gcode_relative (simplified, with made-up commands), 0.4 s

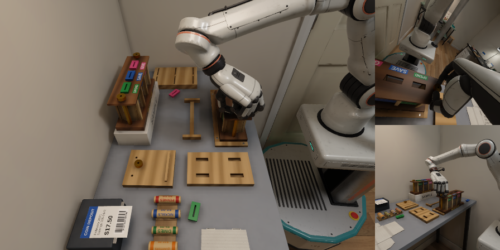R 503 143 133, -4 1 -100, -97 24 4, 11, tips 24 43 154, 25 87 157, 9 64 89, -14 61 79, -31 60 72. Base. Camera 609 644 620, 9 -67 -73, -99 -10 -3

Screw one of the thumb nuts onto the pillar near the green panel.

G91 G1 X0.0 Y0.0 Z0.0 A0.0 B-0.4 C5.2 S23.1
M100 (thumb) -0.4 -7.9 0.7
M100 (index) -1.2 9.6 -0.7
M100 (middle) 0.0 -1.5 7.6
M100 (ring) 0.2 -2.3 4.4
M100 (little) 0.0 -2.0 3.4
